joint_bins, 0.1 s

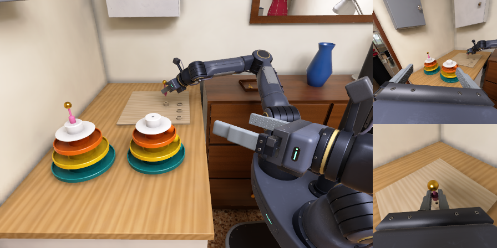R joints 94 47 97 106 64 -61 68, 488 -552 94, 63 -52 -57, -64 -77 0, 16. L joints -4 -29 -12 121 63 53 71, 356 177 327, 67 -74 -7, -72 -63 -28, 110. Torso joints 344. Base. Camera 476 495 526, -7 -85 -52, -100 9 -1

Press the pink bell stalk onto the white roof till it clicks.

128 123 136 127 138 125 122 1 128 128 128 128 128 128 128 255 128 128 128 128
